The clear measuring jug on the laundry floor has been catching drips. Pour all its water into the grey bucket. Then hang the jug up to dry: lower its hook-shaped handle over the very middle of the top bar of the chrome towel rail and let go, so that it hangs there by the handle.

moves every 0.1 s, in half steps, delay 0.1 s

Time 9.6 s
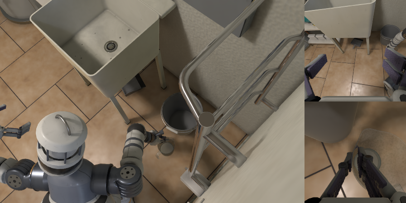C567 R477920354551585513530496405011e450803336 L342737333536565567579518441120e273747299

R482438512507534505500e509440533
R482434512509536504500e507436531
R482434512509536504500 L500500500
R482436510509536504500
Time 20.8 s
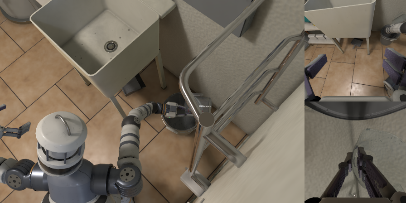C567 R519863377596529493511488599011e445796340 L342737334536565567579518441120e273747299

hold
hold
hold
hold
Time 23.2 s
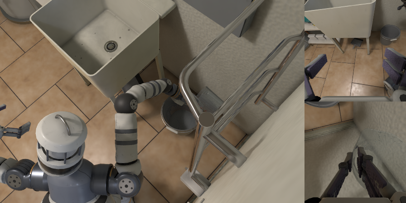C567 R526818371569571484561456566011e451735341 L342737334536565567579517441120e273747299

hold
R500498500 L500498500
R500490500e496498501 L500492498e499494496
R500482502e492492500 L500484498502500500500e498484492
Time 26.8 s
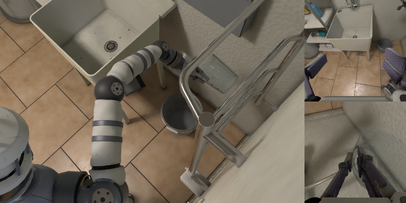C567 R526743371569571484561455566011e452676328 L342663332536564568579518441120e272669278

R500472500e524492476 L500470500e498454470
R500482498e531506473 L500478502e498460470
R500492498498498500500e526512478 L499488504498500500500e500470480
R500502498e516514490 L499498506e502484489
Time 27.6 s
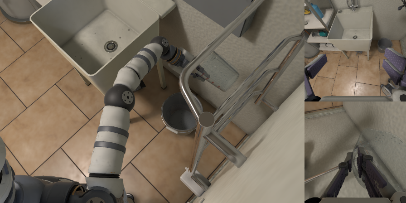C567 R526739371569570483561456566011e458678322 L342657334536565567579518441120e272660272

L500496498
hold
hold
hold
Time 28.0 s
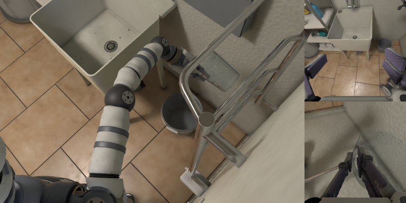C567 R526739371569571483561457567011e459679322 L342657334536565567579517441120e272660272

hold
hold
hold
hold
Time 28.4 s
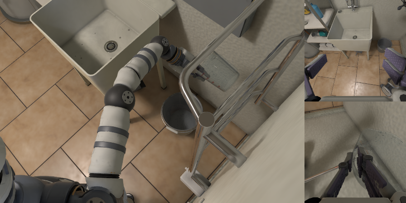C567 R526739371569571483561457567011e459679322 L342657334536565567579517441120e272660272

hold
hold
R498478498
R495456497498502502500
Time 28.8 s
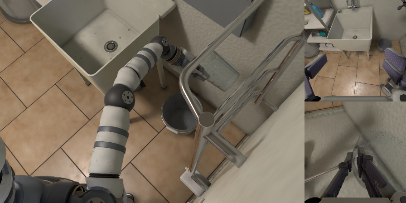C567 R526738371569571483561457567011e458677322 L342657334536565567579517441120e272660272

R490428494497502505500
R486410493497502505500
R484398491497502505500
R483394489495502505500
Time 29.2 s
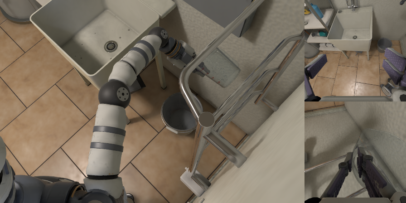C567 R523722370566573481563460567011e456665321 L342657334536565567579518441120e272660272

R483390489495502503500
R483390487495502503500
R478390484496502501500
R475392481495500497500
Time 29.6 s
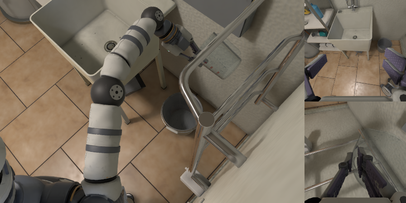C567 R520699367563574479565464567011e455654317 L342657334536565567579517441120e272660272

R473394477495498495500
R470396476496498493500
R468398474496498491500
R466396475495498489500
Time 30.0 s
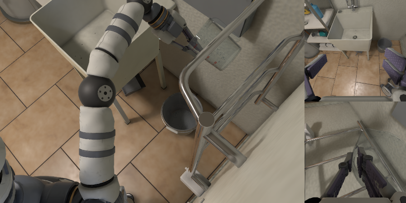C567 R514679363566572478563464569011e451646314 L342657334536565567579517441120e272660272

R465400473497496486500
R463402471497496486500
R460400468497496484500
R463402469497496484500
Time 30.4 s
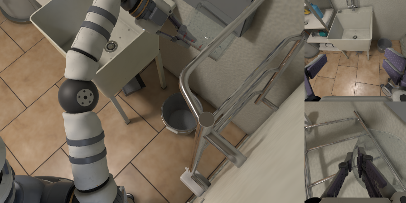C567 R505654356573564479556460572011e441636306 L342657334536565567579518441120e272660272

R465408471497496486500
R468416474497496488500
R475436481498498490500
R483458487498498492500
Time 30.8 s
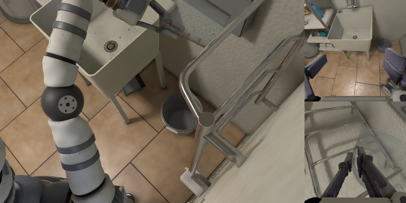C567 R498635350580557480550456575011e438632302 L342657333536565567579518441120e272660272

R492480493
hold
hold
hold
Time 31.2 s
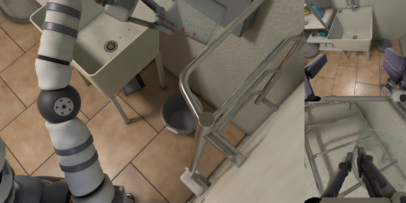C567 R496631349581555480548455575011e437631302 L342657334536565567579518441120e272660272

hold
hold
hold
hold
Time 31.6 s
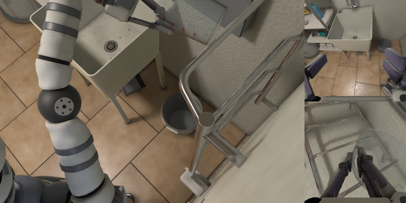C567 R496632349581555480548455575011e437631302 L342657333536565567579518441120e272660272

hold
hold
hold
hold
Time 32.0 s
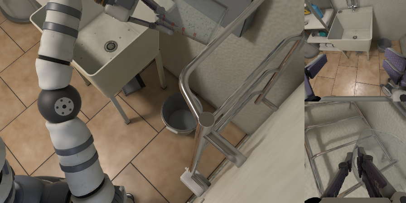C567 R496632349581555480548455575011e437631302 L342657333536565567579518441120e272660272

hold
hold
hold
hold
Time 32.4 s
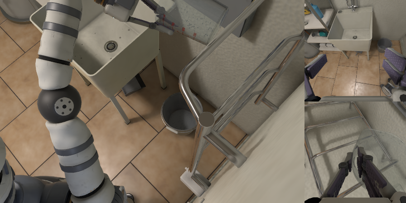C567 R496632349581555480548455575011e437631302 L342657333536565567579518441120e272660272

hold
hold
hold
hold
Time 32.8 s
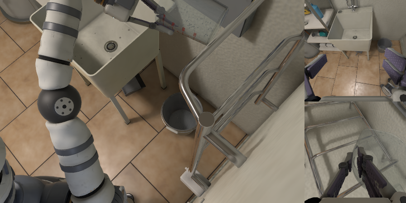C567 R496632349581555480548455575011e437631302 L342657333536565567579518441120e272660272

hold
hold
hold
hold
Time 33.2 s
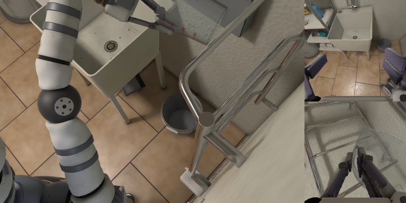C567 R496632349581555480548455575011e437631302 L342657333536565567579518441120e272660272

hold
hold
hold
hold
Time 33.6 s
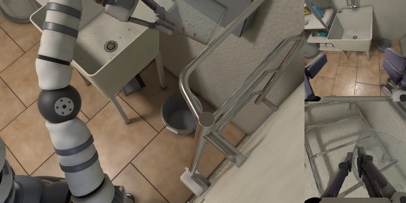C567 R496632349581555480548455575011e437631302 L342657333536565567579518441120e272660272

hold
hold
hold
hold
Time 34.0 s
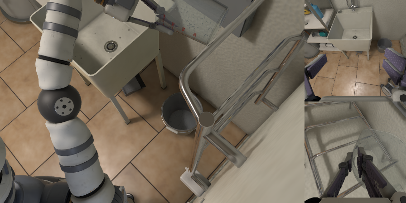C567 R496632349581555480548455575011e437631302 L342657333536565567579518441120e272660272

hold
hold
hold
hold
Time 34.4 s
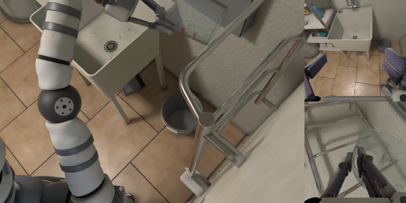C567 R496632349581555480548455575011e437631302 L342657333536565567579518441120e272660272

hold
hold
hold
hold
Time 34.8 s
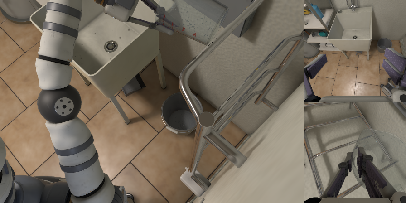C567 R496632349581555480548455575010e437631302 L342657333536565567579518441120e272660272

hold
hold
hold
hold
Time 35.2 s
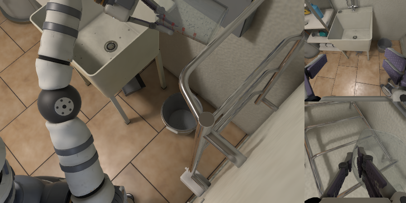C567 R496632349581555480548455575010e437631302 L342657333536565567579518441120e272660272

hold
hold
hold
hold
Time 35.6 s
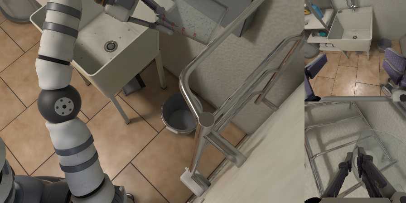C567 R496632349581555480548455575010e437631302 L342657333536565567579518441120e272660272

hold
hold
hold
hold
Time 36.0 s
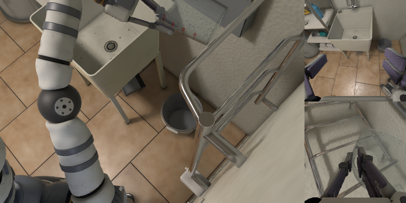C567 R496632349581555480548455575010e437631302 L342657333536565567579518441120e272660272

hold
hold
hold
hold
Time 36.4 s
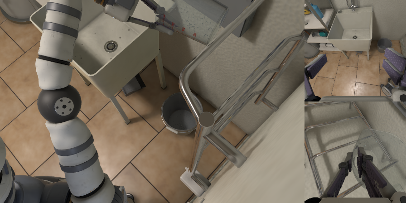C567 R496632349581555480548455575010e437631302 L342657333536565567579518441120e272660272

hold
hold
hold
hold
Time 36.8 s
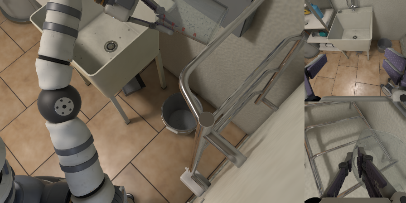C567 R496632349581555480548455575010e437631302 L342657333536565567579518441120e272660272

hold
hold
hold
hold
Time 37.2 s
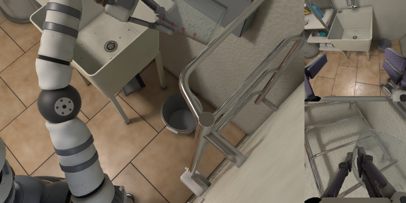C567 R496632349581555480548455575010e437631302 L342657333536565567579518441120e272660272

hold
hold
hold
R513498493
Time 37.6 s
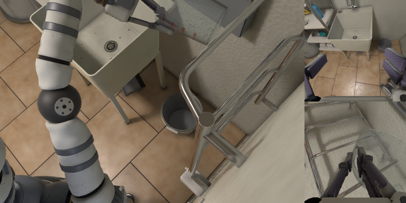C567 R496632349581555480548455575010e437631302 L342657333536565567579518441120e272660272

R527498484
R539498473502502500500
R546500467
R548500467502502502500
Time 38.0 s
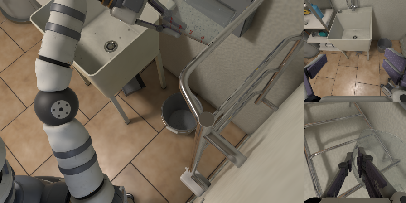C567 R503631345581555480549455574010e436628298 L342657333536565567579518441120e272660272

R545502470505502503500
R541504473506500507500
R541504473506500509500
R536504476508500510500
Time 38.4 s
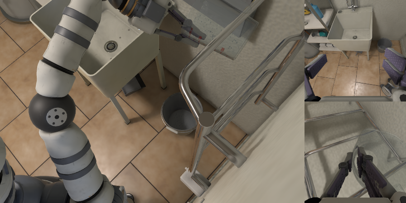C567 R513632338578559481552455573010e439624294 L342657334536565567579517441120e272660272

R530506479508500510500
R527508482506500509500
R521510485506500509500
R518510488506500509500
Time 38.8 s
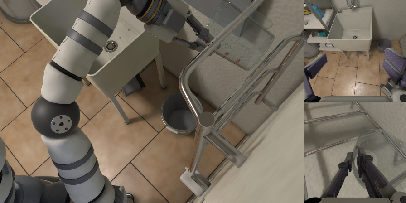C567 R519634334574566484555455570010e442621291 L342657333536565567579518441120e272660272

R514506491506500507500
R509504494
hold
R498500500500500500500
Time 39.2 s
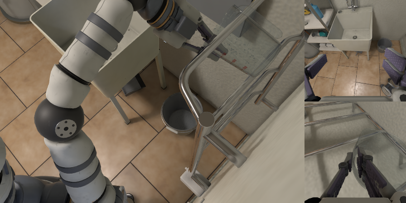C567 R522635332570570487557455569010e444620289 L342657333536565567579518441120e272660272

hold
hold
hold
hold
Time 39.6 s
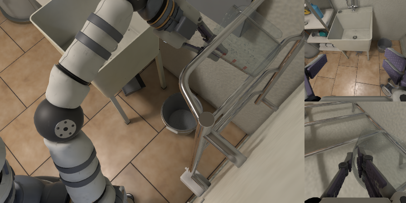C567 R522635332570570487557455569010e444620289 L342657333536565567579518441120e272660272

hold
hold
hold
hold
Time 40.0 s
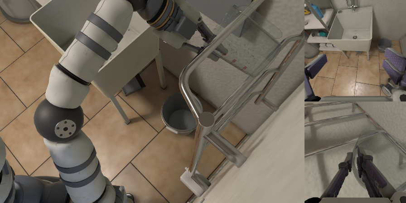C567 R522635332570570487557455569010e444620289 L342657333536565567579518441120e272660272

hold
hold
hold
hold
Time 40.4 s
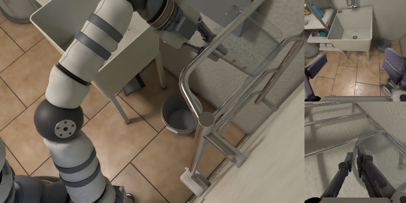C567 R522635332570570487557455569010e444620289 L342657333536565567579518441120e272660272

hold
hold
hold
hold
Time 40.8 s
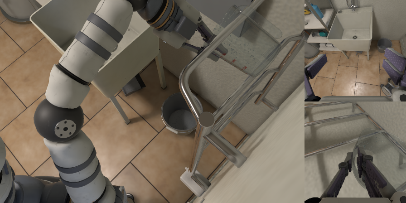C567 R522635332570570487557455569010e444620289 L342657333536565567579518441120e272660272

hold
hold
hold
hold
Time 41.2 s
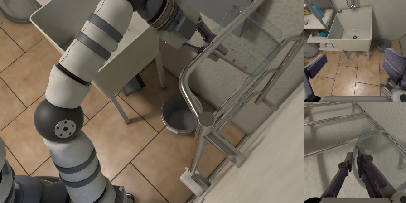C567 R522635332570570487557455569010e444620289 L342657333536565567579518441120e272660272

hold
hold
hold
hold
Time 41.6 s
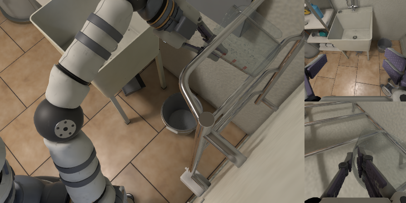C567 R522635332570570487557455569010e444620289 L342657333536565567579518441120e272660272

hold
hold
hold
hold
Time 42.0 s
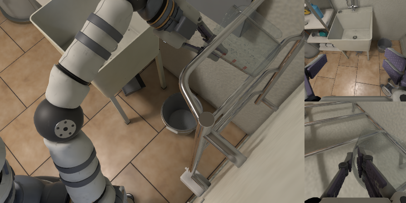C567 R522635332570570487557455569010e444620289 L342657333536565567579518441120e272660272

hold
hold
hold
hold
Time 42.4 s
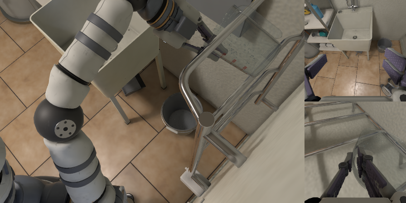C567 R522635332570570487557455569010e444620289 L342657333536565567579518441120e272660272

hold
hold
hold
hold
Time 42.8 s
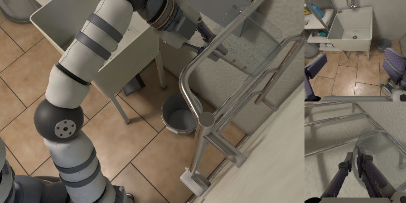C567 R522635332570570487557455569010e444620289 L342657333536565567579518441120e272660272

hold
hold
hold
hold
